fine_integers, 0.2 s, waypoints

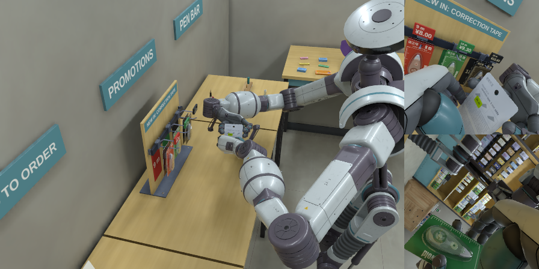R 541 5 272, -19 97 16, -98 -19 -3, 76, tips 21 9 153, 33 106 155, 9 106 154. L 539 21 228, 1 -84 -55, -100 -1 1, 44, tips 20 -12 153, 21 -99 155, 9 -56 80. Base. Camera 247 1332 1183, 26 -79 -56, -96 -29 -4
54082,540,27159,-12280,9789,14161,7598,2134,932,15308,3336,10578,15470,901,10563,15427,53861,2081,22794,16342,-16041,8756,4432,2039,-1236,15304,2134,-9864,15476,878,-5551,7973,0,0,0

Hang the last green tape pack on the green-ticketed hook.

54092,538,27166,-12278,9791,14160,5879,2137,1663,15309,3368,10170,15470,925,10226,15428,53859,2055,22791,16341,-16047,8760,4275,2017,-1148,15307,2135,-9761,15476,879,-5469,8005,0,0,0
